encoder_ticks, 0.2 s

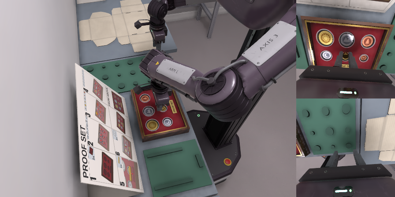R joints -35 -8 28 118 -54 -78 35, 223 -298 89, 0 0 -100, -15 -99 0, 49. L joints 56 11 -106 81 -61 -29 149, 337 -5 52, 0 -1 -100, -15 -99 1, 17. Torso joints 943. Base. Camera 562 462 822, -21 -55 -81, -93 37 -1
1644,1956,2368,3388,1429,1164,2444,49,2690,2173,840,2973,1351,1715,3740,17,943,0,0,2048

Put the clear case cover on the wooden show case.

1644,1956,2367,3388,1429,1165,2444,49,2689,2171,839,2968,1353,1716,3734,7,943,0,0,2048
